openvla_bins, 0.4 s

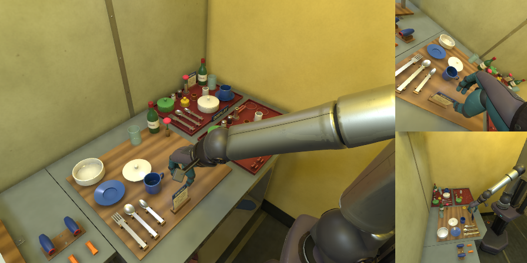R -42 136 729, -1 74 67, -71 -47 52, 25, tips 15 27 125, 24 67 126, 6 67 125, -10 40 66, -21 39 59. Base. Camera 707, 1 -74 -67

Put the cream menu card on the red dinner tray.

125 135 126 129 126 126 67 128 128 128 128 128 128 128 128 128 128 128 128 128 128 128 128 128 128
